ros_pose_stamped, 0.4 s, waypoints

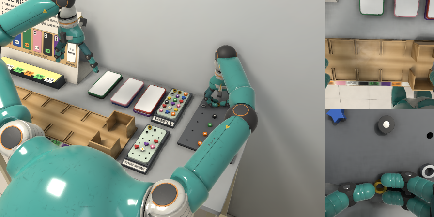R 687 -170 13, 0 0 -100, -27 96 0, 7, tips 0 -14 129, 12 9 131, -12 10 131. L 427 266 245, 0 0 -100, 0 -100 0, 126, tips 0 75 145, 12 -74 147, -12 -74 147. Base. Camera -287 -416 928, 65 33 -69, 45 -89 0
right_pose: {position: {x: 0.6867, y: -0.1704, z: 0.0131}, orientation: {x: -0.138, y: 0.990, z: 0.001, w: 0.000}}
right_gripper: {position: 0.0066}
right_thumb: {thumb_x: 0.0000, thumb_y: -0.0141, thumb_z: 0.1291}
right_index: {index_x: 0.0115, index_y: 0.0095, index_z: 0.1307}
right_middle: {middle_x: -0.0115, middle_y: 0.0098, middle_z: 0.1308}
left_pose: {position: {x: 0.4269, y: 0.2661, z: 0.2453}, orientation: {x: 1.000, y: 0.001, z: 0.000, w: 0.000}}
left_gripper: {position: 0.1261}
left_thumb: {thumb_x: 0.0000, thumb_y: 0.0751, thumb_z: 0.1454}
left_index: {index_x: 0.0115, index_y: -0.0741, index_z: 0.1465}
left_middle: {middle_x: -0.0115, middle_y: -0.0741, middle_z: 0.1465}
base: {forward: 0.0000, left: 0.0000, turn_left: 0.000}

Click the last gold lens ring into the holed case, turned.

right_pose: {position: {x: 0.6867, y: -0.1705, z: 0.0170}, orientation: {x: -0.138, y: 0.990, z: 0.001, w: 0.000}}
right_gripper: {position: 0.0000}
right_thumb: {thumb_x: 0.0000, thumb_y: -0.0116, thumb_z: 0.1278}
right_index: {index_x: 0.0115, index_y: 0.0078, index_z: 0.1294}
right_middle: {middle_x: -0.0115, middle_y: 0.0081, middle_z: 0.1295}
base: {forward: -0.0002, left: 0.0000, turn_left: 0.000}
